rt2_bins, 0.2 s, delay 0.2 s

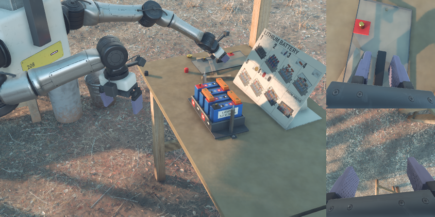R 597 -154 1218, 5 6 -100, 100 6 5, 94. L 506 831 893, 33 60 -73, 81 -57 -10, 36. Base. Camera 1184 -848 1843, -44 68 -58, 85 52 -3

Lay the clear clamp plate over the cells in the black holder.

0 128 128 128 128 128 128 0 128 128 128 128 128 128 250 128 128 128
